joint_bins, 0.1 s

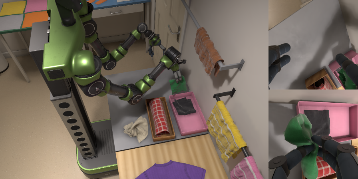R joints -25 32 91 12 -105 112, 626 -16 206, 24 -38 -89, 1 -92 39, 0, tips 0 -7 145, 12 5 147, -12 6 147. L joints 18 10 118 45 -88 142, 559 255 202, 20 -23 -95, 77 -56 30, 80, tips 0 49 145, 12 -48 147, -12 -49 147. Torso joints 636. Base. Camera 183 -943 1397, 9 60 -79, 98 -19 -3

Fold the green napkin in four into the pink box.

132 126 130 126 127 123 0 128 128 128 128 128 128 128 128 128 125 129 126 128 130 129 162 128 128 128 128 128 128 128 128 128 128 128 128 128
